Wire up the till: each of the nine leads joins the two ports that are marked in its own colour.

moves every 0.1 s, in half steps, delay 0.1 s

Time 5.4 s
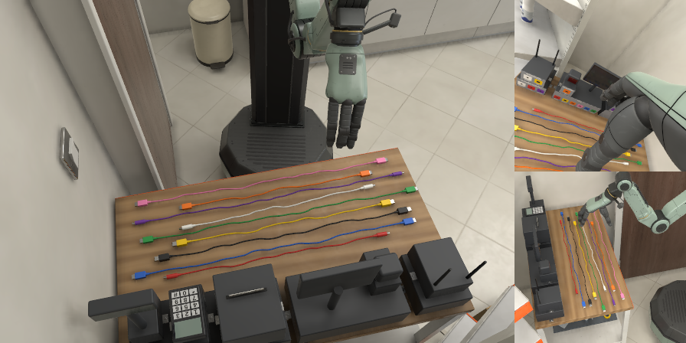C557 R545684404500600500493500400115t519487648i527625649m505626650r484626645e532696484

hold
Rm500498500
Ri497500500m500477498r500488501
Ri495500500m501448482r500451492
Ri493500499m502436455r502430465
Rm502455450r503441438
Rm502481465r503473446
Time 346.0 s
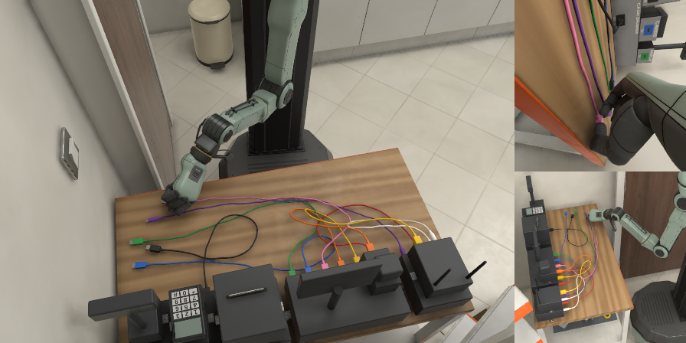C557 R430777404427568492503491400002t521541628i524572630m508553582r487548574e511769505

R500506502
R502484500502494500500m500500497r500501497
R506458498502488500500
R514434489502478500500m500501498r500501498
R521432481502468500500t502509496i501490495m500501498r500501498
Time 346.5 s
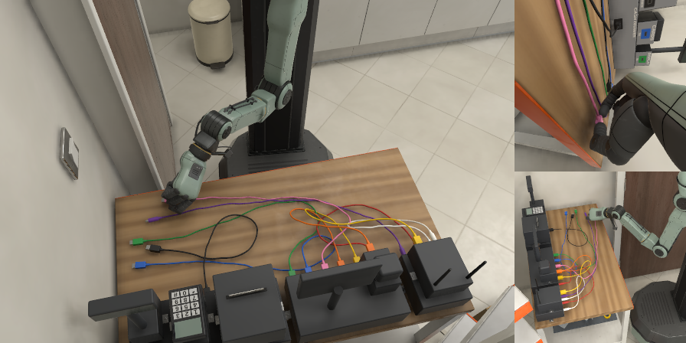C557 R430772403427568489507492401002t521541628i525571631m508553577r487550569e510769504

R531442473500464500500t502510495i501489494r500502498
R537452469500462500500t502511494i501488493
R539462467500462500500t502513494i502486493
R539468465500462500500
R539476465502462500500
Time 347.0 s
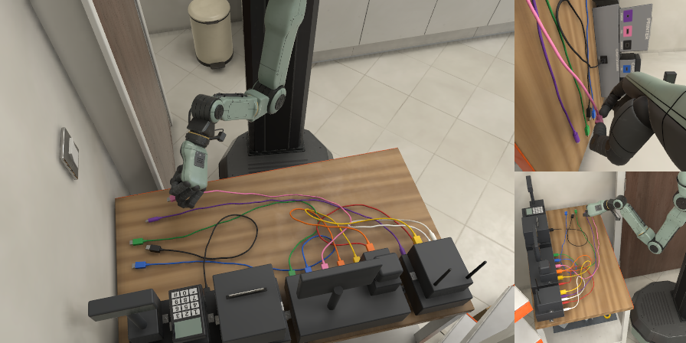C557 R439758395434567467539493408003t522540628i524571631m508554575r487552567e503767498

R539480465502464500500
R539482465500462498500
R539484465500462498500
R537486465500462500500
R537488465500462500500
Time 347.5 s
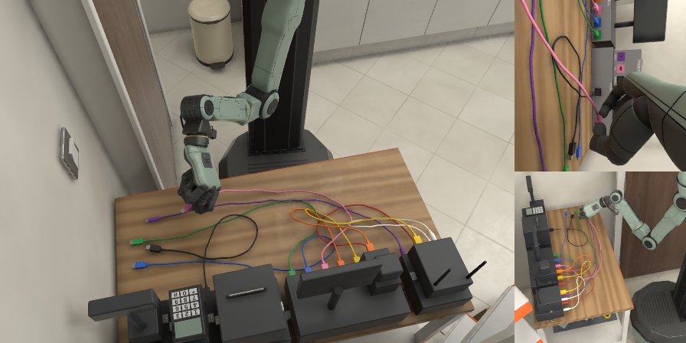C557 R450752384449568446568494427003t522540628i524571631m508554575r487552567e497763490

R537490465500462500500
R539490463502462500500
R539492463502464500500
R537492461500464498500
R537494461500462498500
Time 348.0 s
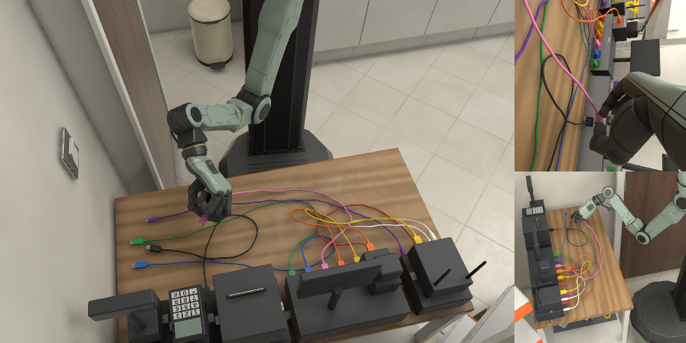C557 R462749374470568433590495456003t522540628i524571631m508554575r487552567e491758479

R536494459500462500500
R538494457500464500500
R540496454500464500500
R542496450500462500500
R542496446500464500500
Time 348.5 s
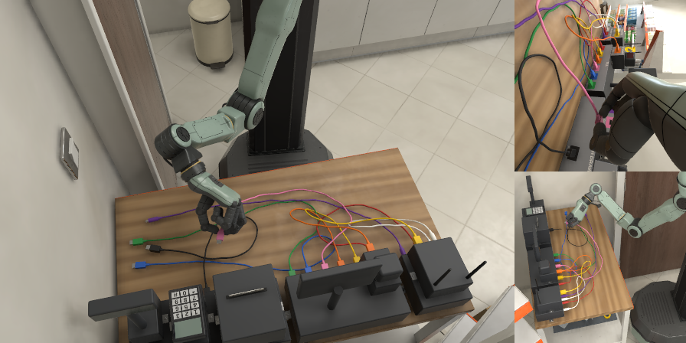C557 R473748361496568427599495490003t522540628i524571631m508554575r487552567e485749466

R538498443500466502500
R534500441500470502500
R524500445500480500500
R516500455500490500500
R507500476
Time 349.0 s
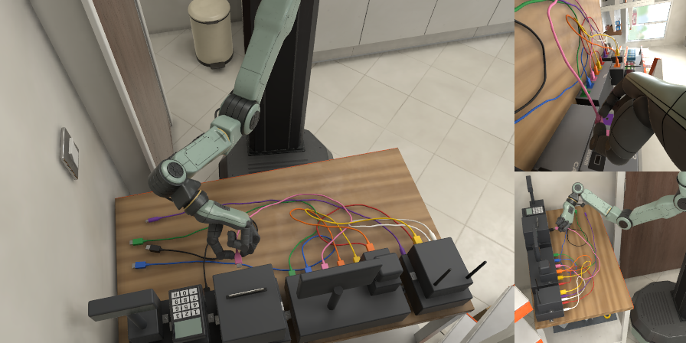C557 R484748346517568428598496519003t522540628i524571631m508554575r487552567e482733449

hold
Rt501512494i502488493
R500498500t501507497i502492496m500501500
Rt501505498i501494497
hold
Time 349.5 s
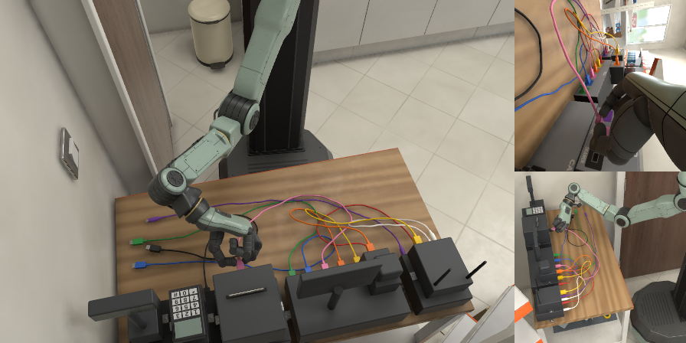C557 R485748342518568429598496521003t522540628i524571631m508554575r487552567e482730447

R500502498
R502500494502500500500
R502500492504500500500
R502500492
R502500492
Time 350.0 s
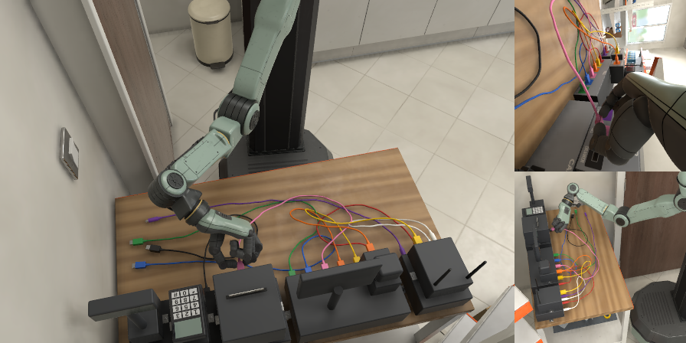C557 R485748341518569430598495521004t522540628i524571631m508554575r487552567e482729446

R502498494
R502498494
R504500494
R504502492
R502502492
